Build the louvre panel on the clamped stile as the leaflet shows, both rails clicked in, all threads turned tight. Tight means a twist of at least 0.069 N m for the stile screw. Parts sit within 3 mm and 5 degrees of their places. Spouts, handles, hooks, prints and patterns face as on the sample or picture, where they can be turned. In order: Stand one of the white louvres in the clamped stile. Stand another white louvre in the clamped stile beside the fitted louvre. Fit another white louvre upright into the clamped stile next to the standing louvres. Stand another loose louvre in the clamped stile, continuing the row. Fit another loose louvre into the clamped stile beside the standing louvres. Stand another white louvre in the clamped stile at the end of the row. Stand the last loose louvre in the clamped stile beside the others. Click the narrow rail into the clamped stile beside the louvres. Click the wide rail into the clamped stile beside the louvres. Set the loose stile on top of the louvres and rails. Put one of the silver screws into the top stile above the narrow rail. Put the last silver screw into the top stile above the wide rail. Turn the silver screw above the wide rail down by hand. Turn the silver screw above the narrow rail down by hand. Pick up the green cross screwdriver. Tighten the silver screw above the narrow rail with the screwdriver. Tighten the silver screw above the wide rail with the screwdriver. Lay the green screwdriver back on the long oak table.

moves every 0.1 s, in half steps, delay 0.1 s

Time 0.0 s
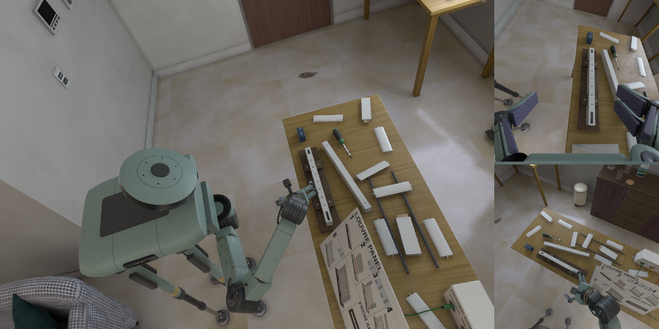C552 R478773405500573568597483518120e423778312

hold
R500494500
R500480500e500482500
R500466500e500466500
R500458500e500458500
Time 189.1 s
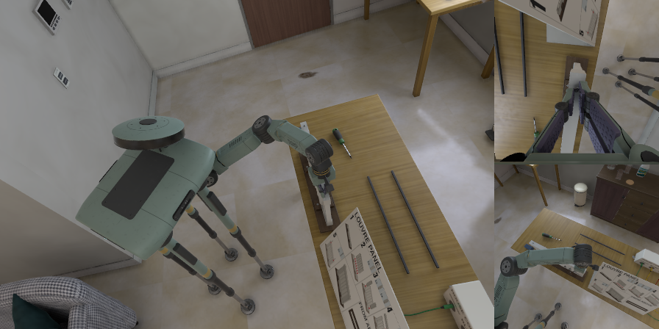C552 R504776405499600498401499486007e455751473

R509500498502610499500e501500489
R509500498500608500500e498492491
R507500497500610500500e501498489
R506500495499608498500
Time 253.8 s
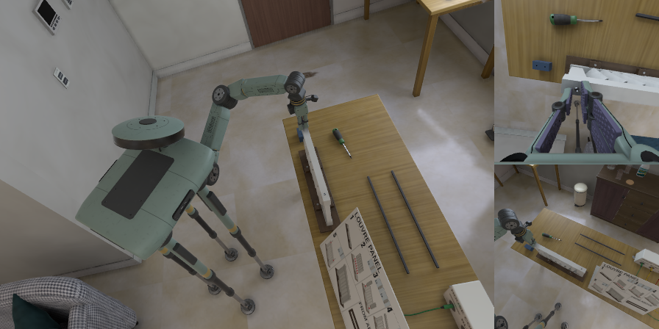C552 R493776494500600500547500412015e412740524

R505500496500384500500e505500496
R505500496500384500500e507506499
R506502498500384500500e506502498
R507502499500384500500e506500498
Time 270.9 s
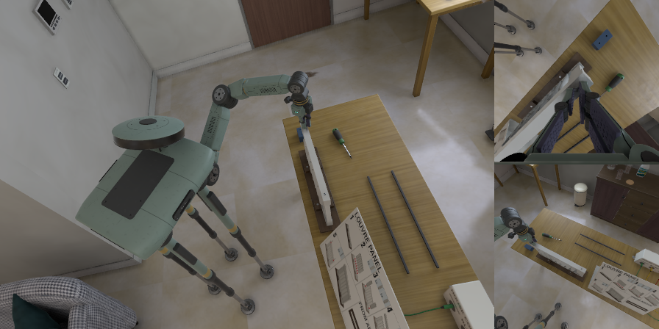C552 R496776494500600500563500578008e413737521

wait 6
R500502500
hold
hold
R499502498500548500500e506520511
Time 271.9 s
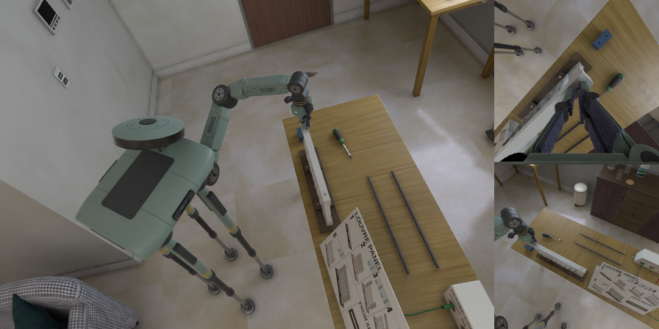C552 R496776494500600500563500578007e413737521

R495502497500598500500
R495502497500616500500
R493502498500614500500
R493502501500614500500
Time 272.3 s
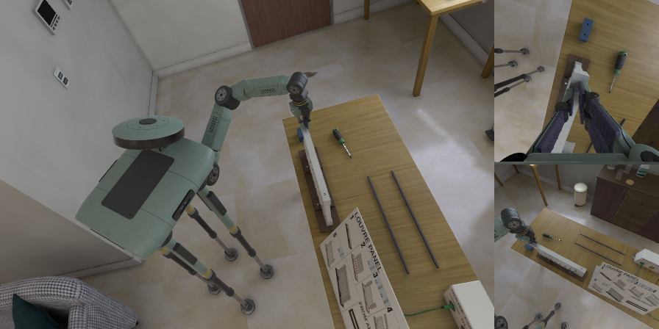C552 R495776493500600500598500520007e415744524

R494502502500618500500e511538514
R494502502498616501500
R495502504498616501500e498508504
R495502504500616500500
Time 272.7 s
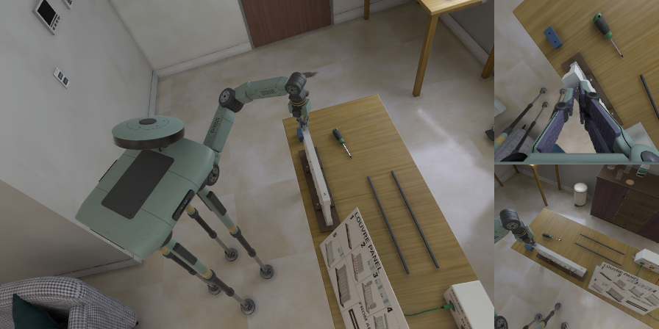C552 R494776493500600500584500445007e417749526

R497502505500614500500e495502504
R498502507500616500500e497500503
R498502507500618500500e500504503
R501502507500618500500e498500501
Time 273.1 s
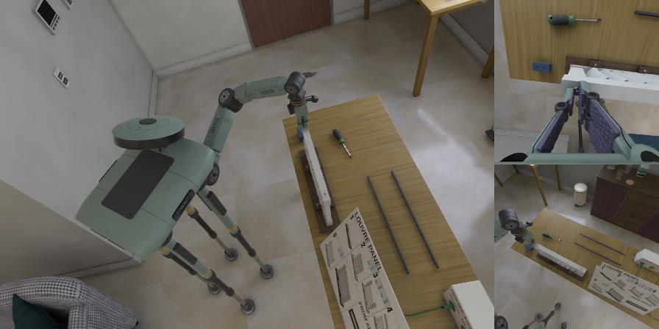C552 R493776495500600500512500401007e416749527

R502502506501616502500
R504502505501618502500e500496497
R505502506498616501500
R505502503500614500500e500496497
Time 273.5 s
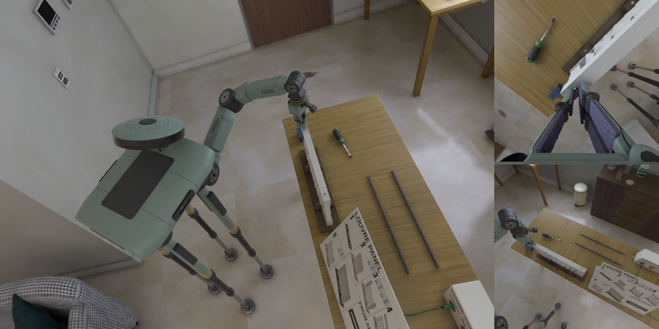C552 R493776496500600500429500429007e416749527

R507500502500618500500e502496496
R506500501500618500500
R506500501500618500500e503496497
R506500498500614500500
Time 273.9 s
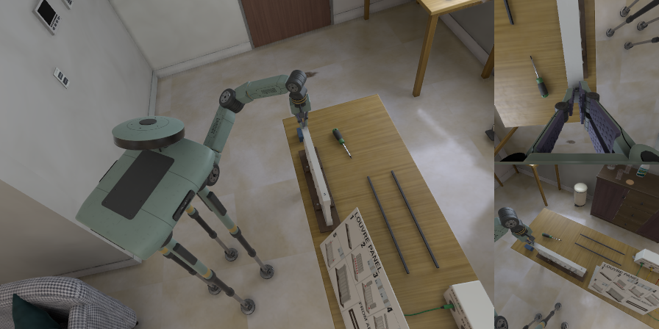C552 R495776496500600500400500510007e417751527

R505500496502616499500e502494496
R505500496500616500500
R503500495500614500500e512510498
R502500493500618500500
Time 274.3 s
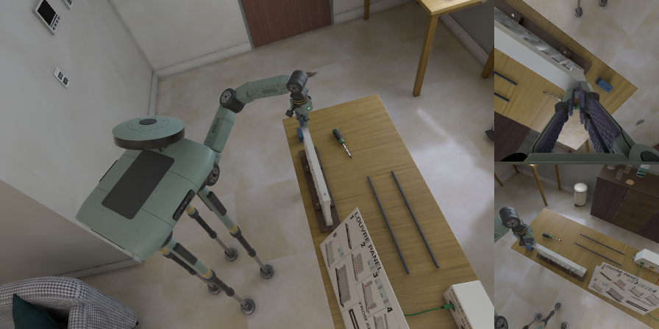C552 R496776496500600500443500582007e418750526

R501500494502606499500e499494498
R500500497500566500500
R500500500500524500500
R500500500
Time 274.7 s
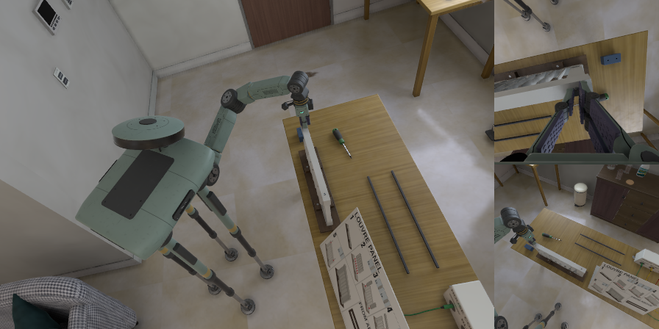C552 R496776495500600500512500599007e419750526

hold
R500500500500500500510
R500500500500500500507
hold
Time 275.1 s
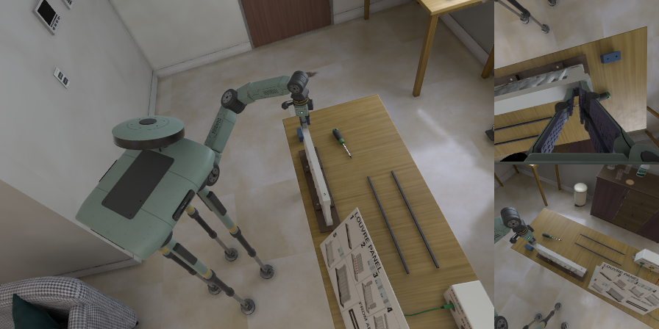C552 R496776495500600500515500599008e419750526

hold
R500500500500492500500
R500498503500450500500
R499498506500406500500
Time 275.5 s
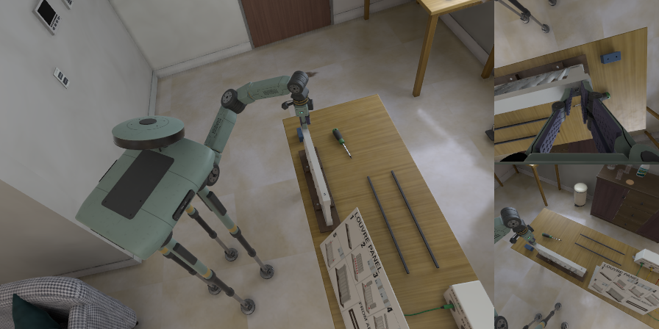C552 R496776495500600500512500599015e419750526

R498498507500386500500
R498498507500386500500
R497500505500384500500e478464492
R495500504500384500500
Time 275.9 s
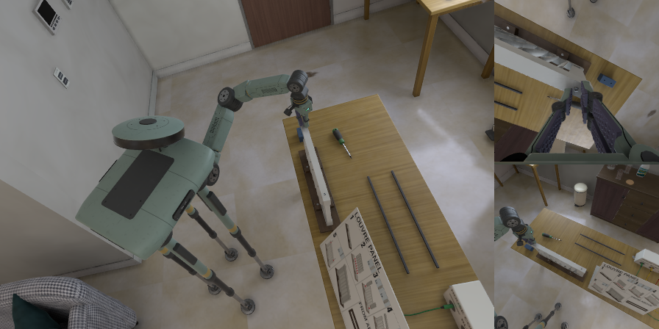C552 R496776496500600500438500579015e416745525

R494500502500382500500e486484498
R493500501500384500500e491494502
R493500501500384500500e494502505
R494498499500382500500e494500502
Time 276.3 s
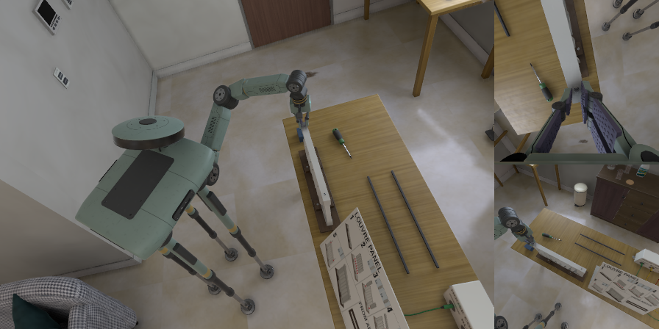C552 R494776496500600500400500504015e412740524

R496500498500386500500e497504503
R495500497500384500500e494498502
R495500494500384500500e497502503
R497500493500384500500e498500501
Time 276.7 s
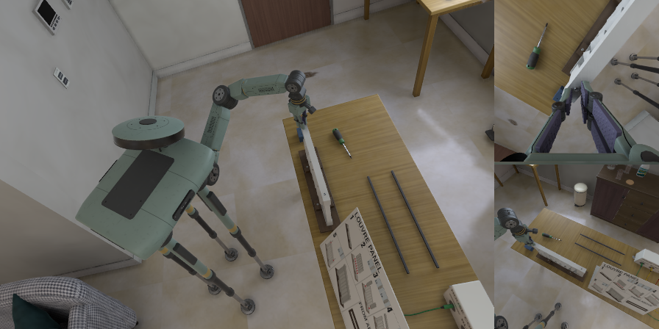C552 R493776496500600500435500424015e411740524

R499500493500384500500e500502500
R501500494500386500500e500498497
R501500494500384500500e503500497
R502500496500384500500e506504501
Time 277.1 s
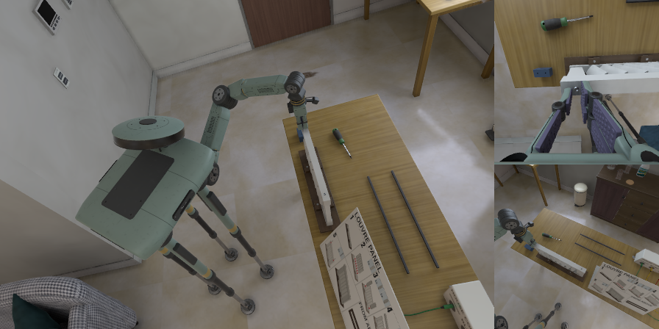C552 R493776494500600500528500404015e412740524

R505500496500384500500e506500498
R505500496500386500500e505498496
R505500496500384500500e505498496
R506502498500382500500e507506499
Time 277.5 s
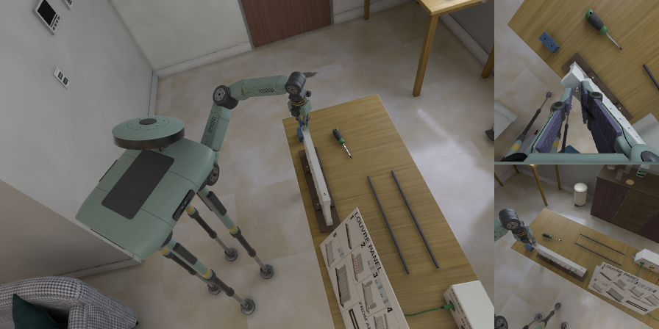C552 R494776493500600500592500460015e413740524

R507502499500382500500e505498496
R507502499500382500500e499490493
R506500501500384500500e502496496
R505502503500392500500
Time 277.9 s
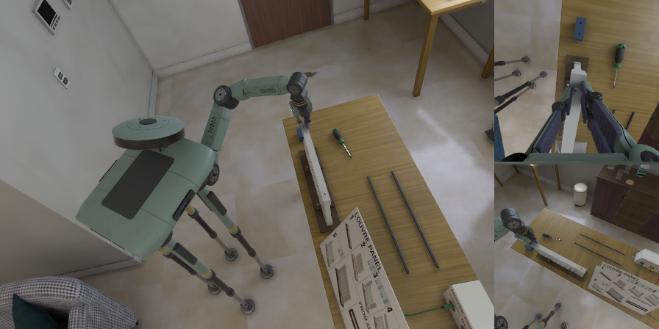C552 R495776493500600500593500536015e413740523

R504502505500434500500
R501498502500476500500
hold
hold
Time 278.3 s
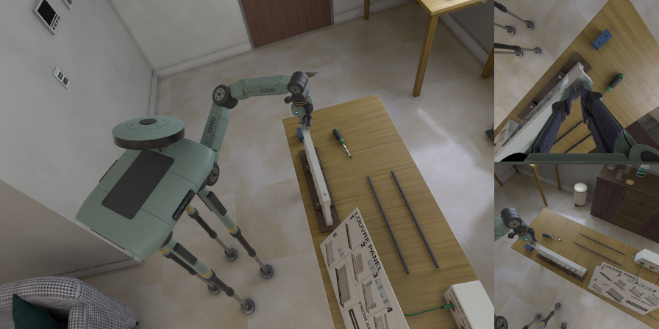C552 R496776494500600500563500578015e413738522

hold
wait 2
R500502500
hold
hold
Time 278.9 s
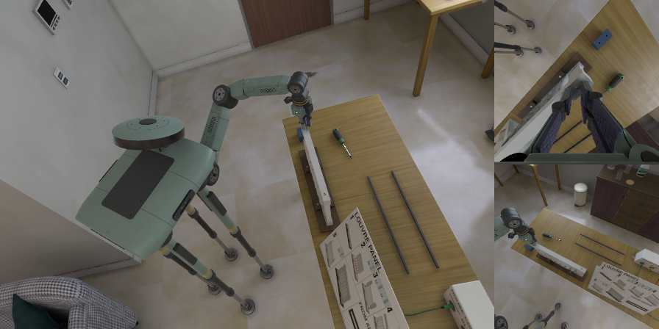C552 R496777494500600500563500578015e413738522

hold
R500500500500500500485
hold
hold
hold
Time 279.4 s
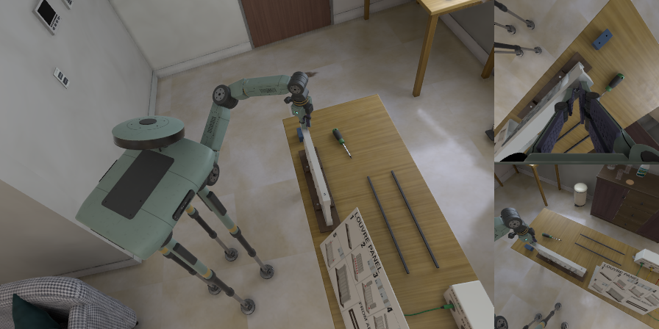C552 R496777494500600500563500578008e413738522

hold
hold
hold
hold
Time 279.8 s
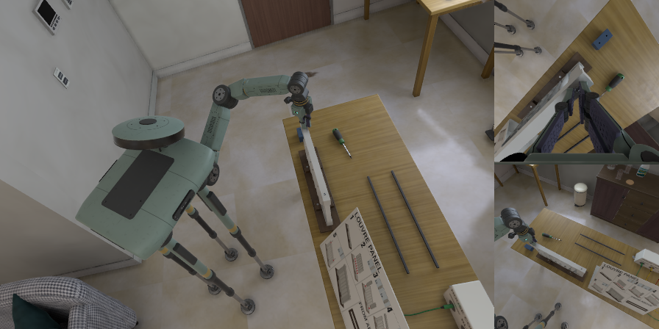C552 R496777494500600500563500578007e413738522

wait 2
R497500500500550500500
R495500497500598500500e510532515
R493500498500612500500
R494500499500616500500
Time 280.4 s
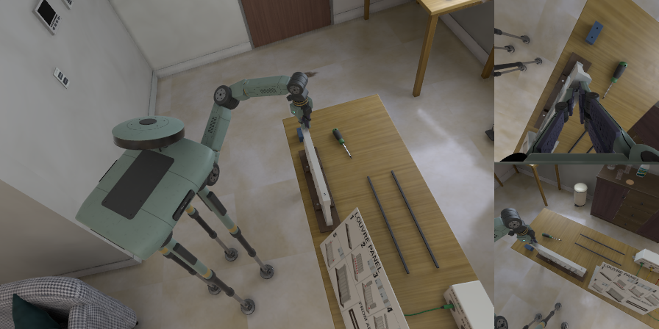C552 R495777493500600500587500550007e414741523

R493500501500616500500
R494500502500614500500
R494500502500616500500
R494500505500616500500e499510506
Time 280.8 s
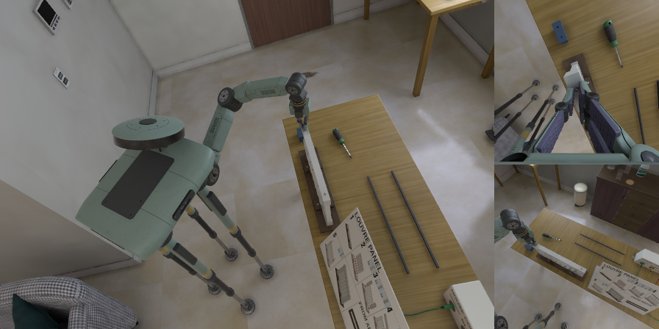C552 R494777493500600500594500465007e416748526

R495500507500616500500e498508504
R497500505500614500500e494498502
R498500507500618500500
R499500508500618500500e498498501
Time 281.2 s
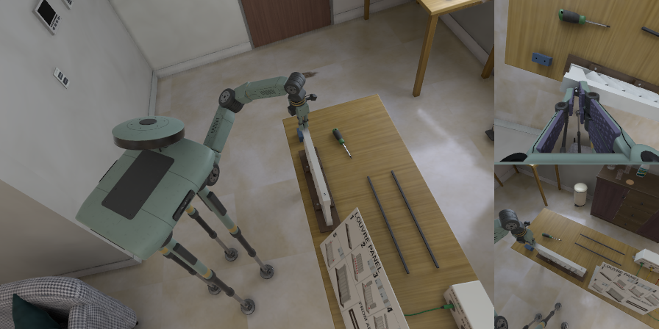C552 R493777494500600500533500405007e416749527

R501500507500616500500e497496500
R502500506500616500500e500500500
R505500506500618500500e502498499
R505500506500616500500e504504499
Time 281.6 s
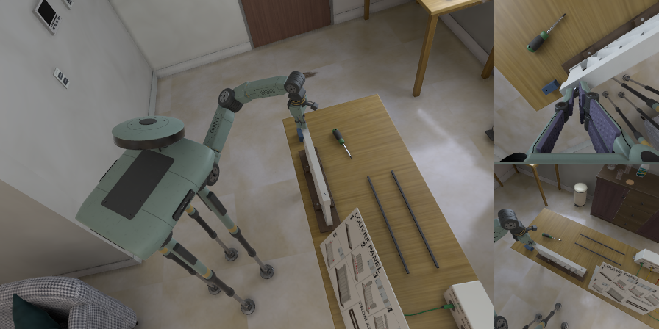C552 R493777496500600500438500421007e416750527

R505500503500616500500e502496496
R507500502500616500500
R506500501502616499500e506502498
R506500501500614500500e502494496
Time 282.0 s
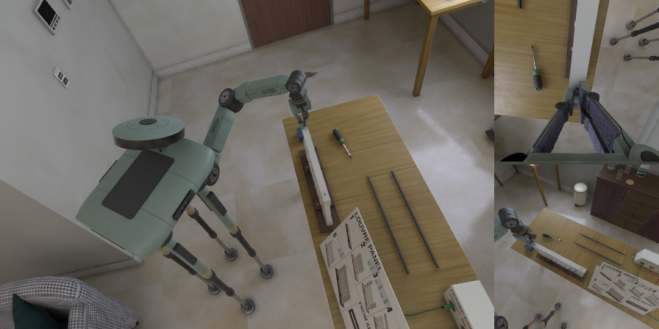C552 R494777496500600500400500499007e417750527

R506500498500616500500
R505500496500616500500e505496496
R505500496500618500500
R503500495502616499500e506504498
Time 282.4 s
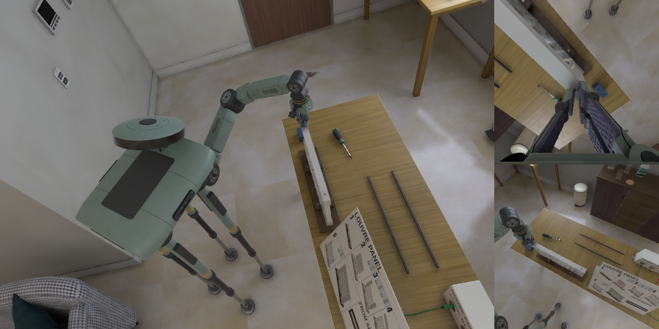C552 R496777496500600500428500569007e417750526

R501500494500618500500e502496496
R501500494500606500500
R500500500500496500500
hold
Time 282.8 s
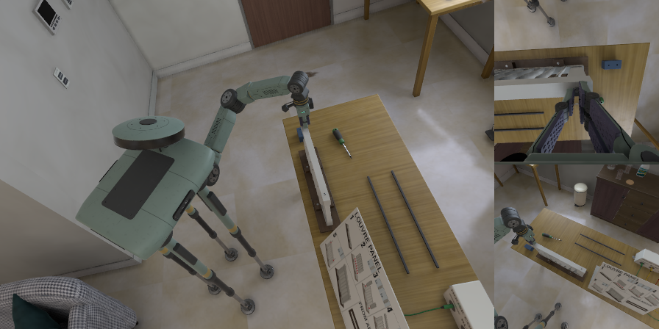C552 R496777495500600500504500600007e419750526

R498500501500480500500
R500500500
hold
R500500500500500500510
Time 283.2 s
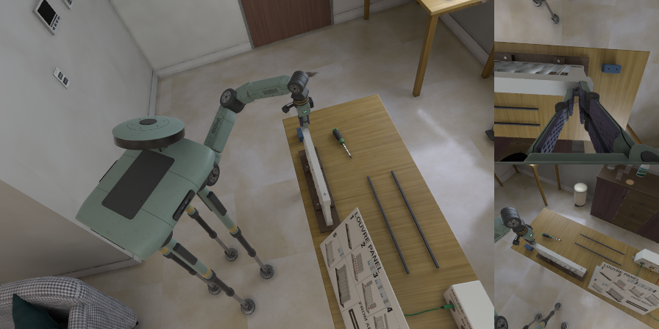C552 R496777495500600500483500599007e418749525

R500500500500500500507
hold
hold
R500500500500498500500
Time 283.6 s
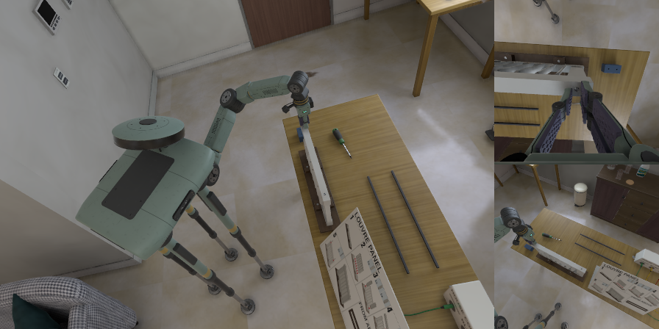C552 R496777495500600500483500599014e418749525

R498500501500472500500
R498498504500434500500
R498498504500410500500
R498500504500406500500
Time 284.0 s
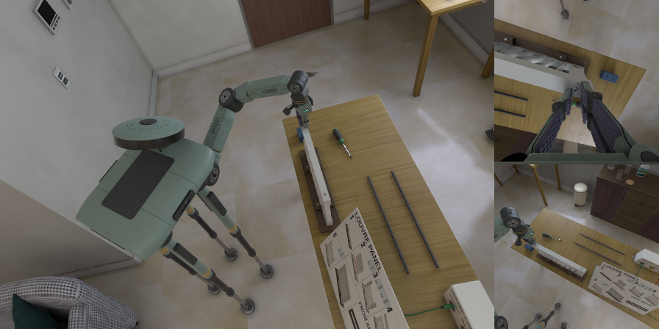C552 R496776496500600500444500583014e416746525

R495502504500406500500
R495502504500404500500
R494502502500404500500
R494502502500406500500e487484497
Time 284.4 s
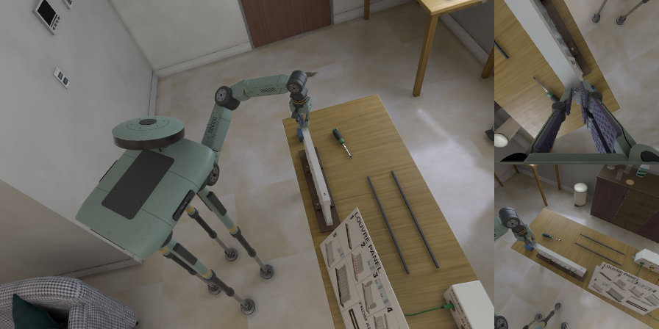C552 R495777496500600500403500525014e413741524

R497502503500434500500
R500502503500472500500
Re503506503
hold
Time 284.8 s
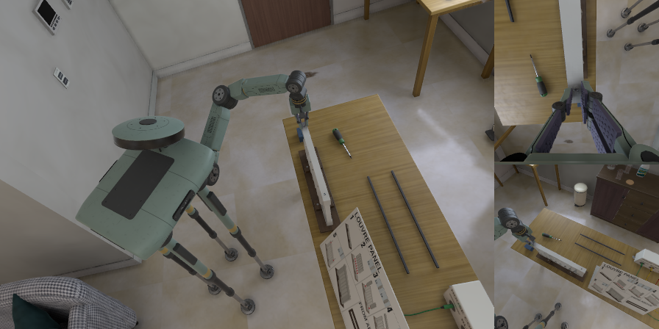C552 R494777497500600500400500495014e412741524

hold
R500498500
R500496500
R500498500
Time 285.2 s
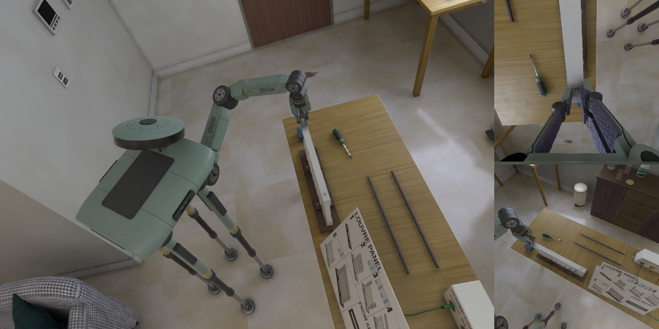C552 R494776497500600500400500496014e412741524

R500502500
hold
hold
hold
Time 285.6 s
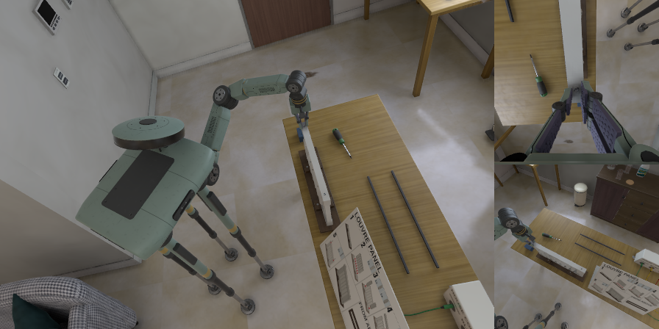C552 R494777497500600500400500496014e412741524

R500500500500500500485
hold
hold
hold
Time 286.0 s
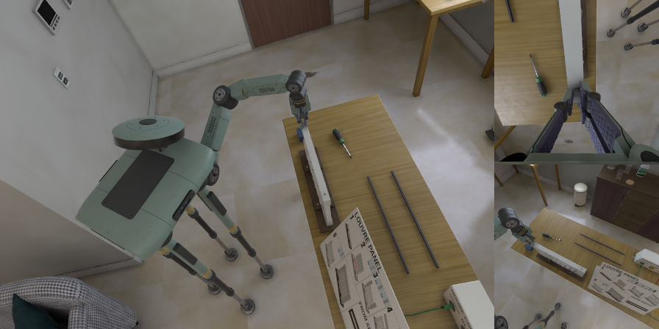C552 R494777497500600500400500496008e412741524

hold
hold
hold
hold
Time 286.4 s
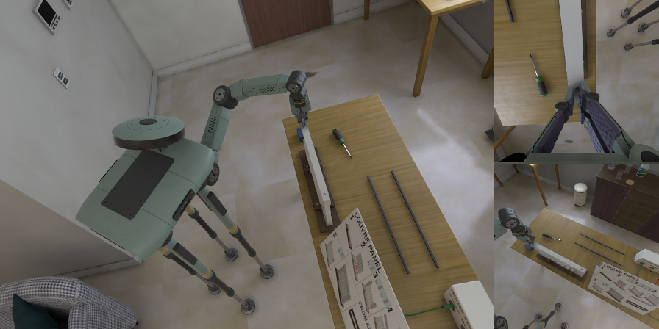C552 R494777497500600500400500496007e412741524

hold
hold
R502500499500522500500
R502500499500542500500
R502500499500532500500
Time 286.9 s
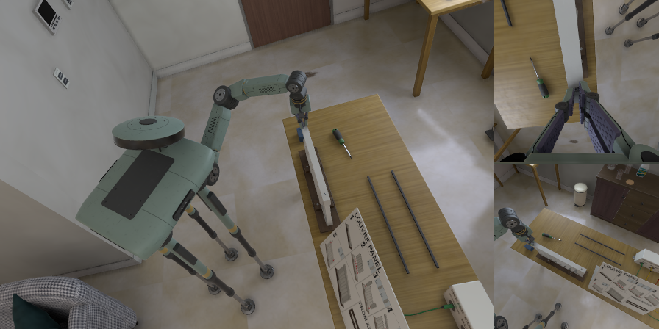C552 R495777497500600500400500507007e412742524

hold
hold
R502500499500522500500
R502500499500542500500
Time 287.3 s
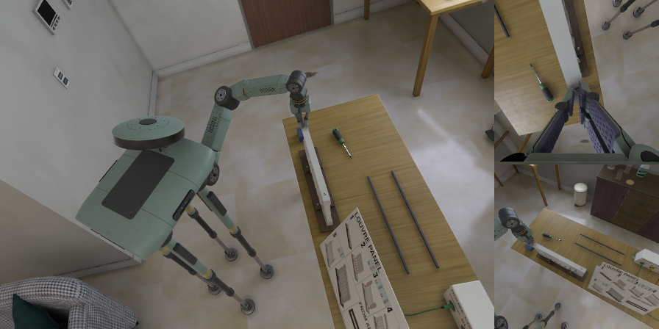C552 R495777496500600500403500522007e414743525

R502500499498530501500
hold
R500500500500502500500
hold
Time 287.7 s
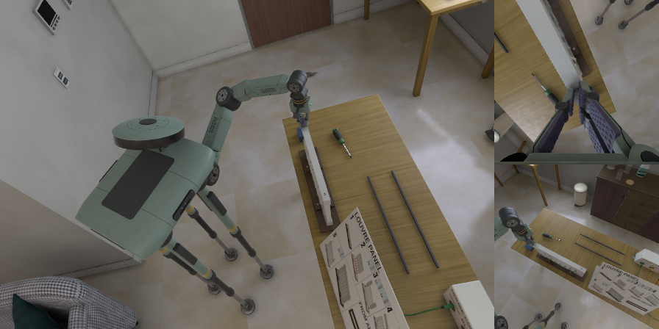C552 R495777496500600500406500535007e414745525

R500500500500504500500
R500500500500522500500
R502500499500538500500
R502500499500528500500
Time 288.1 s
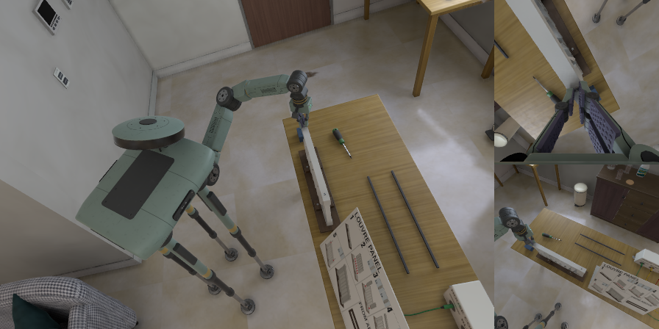C552 R495777496500600500413500549007e415746525

hold
R500500500500502500500
hold
R500500500500500500510
R500500500500500500507
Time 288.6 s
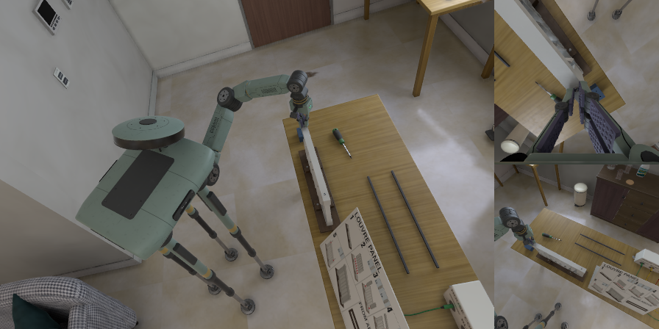C552 R495777496500600500415500553007e415746525

hold
hold
hold
hold
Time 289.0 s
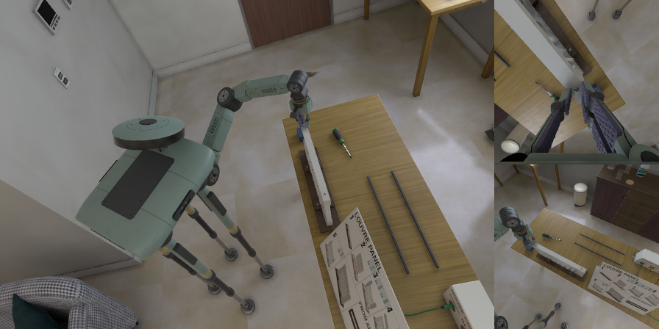C552 R495777496500600500415500553017e415746525

hold
hold
hold
R500490500
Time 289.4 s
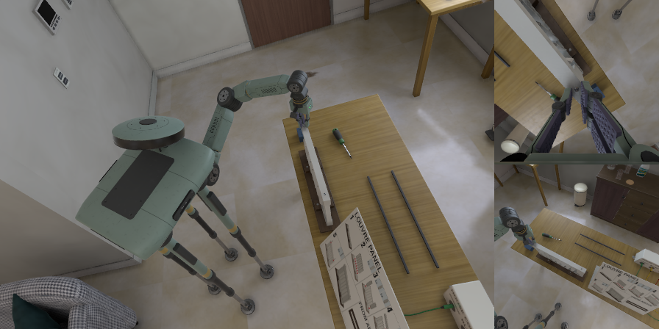C552 R495777496500600500415500553014e415746525

R504480502
R523476510499502498500
R549478519497502497500
R571490528496502498500
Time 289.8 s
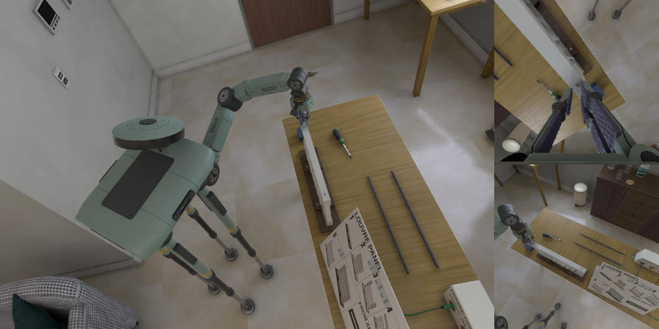C552 R499772498501600499416501554014e420745522

R584502530
R588510529
R578514524503498500500
R558512515506498501500
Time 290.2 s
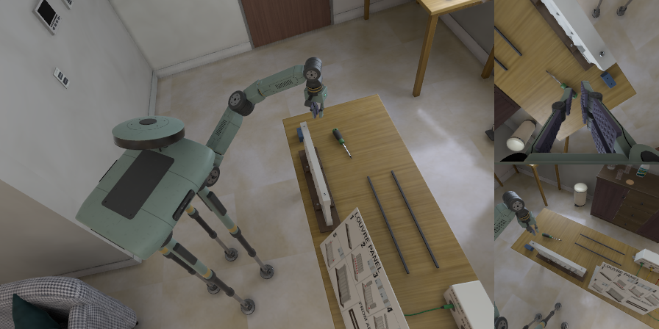C552 R515772504500600497416502554014e432746513

R538506508
R518502503504500499500
hold
R501500502
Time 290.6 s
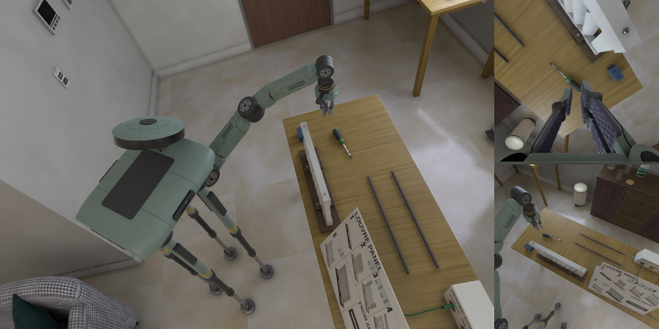C552 R523774506499600499416500554014e440747503

hold
hold
B501495500
B503486500
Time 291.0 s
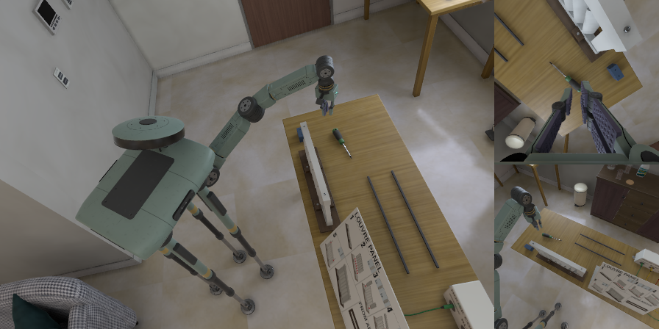C552 R524774506500600500416500554014e440747503

B504477500
B505470500
B506467501
B506467501
